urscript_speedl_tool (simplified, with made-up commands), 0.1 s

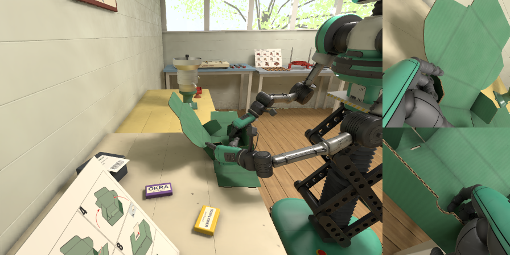R 217 459 889, -5 100 -2, -97 -5 -23, 42, tips 15 8 118, 15 87 120, 6 43 74, -10 40 66, -21 39 59. L 114 385 750, 4 11 99, 99 -16 -2, 72, tips 15 12 123, 16 -107 123, 6 -43 74, -10 -40 67, -22 -39 60. Base. Camera 470, -1 40 92, 100 1 0

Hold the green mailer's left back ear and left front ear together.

right: speedl(in_tool([0.000, 0.000, 0.000, 0.00, 0.00, 0.00]), a=5)
right: rq_move(141)
right: set_thumb([0.000, 0.000, 0.000])
right: set_index([0.000, 0.000, 0.000])
right: set_middle([0.000, 0.000, 0.000])
right: set_ring([0.000, 0.000, 0.000])
right: set_little([0.000, 0.000, 0.000])
left: speedl(in_tool([-0.025, 0.098, -0.004, 0.02, 0.06, 0.34]), a=5)
left: rq_move(66)
left: set_thumb([0.000, 0.000, 0.000])
left: set_index([-0.010, 0.008, 0.007])
left: set_middle([0.000, 0.000, 0.000])
left: set_ring([0.000, 0.000, 0.000])
left: set_little([0.000, 0.000, 0.000])
set_base([0.000, 0.000, 0.00])
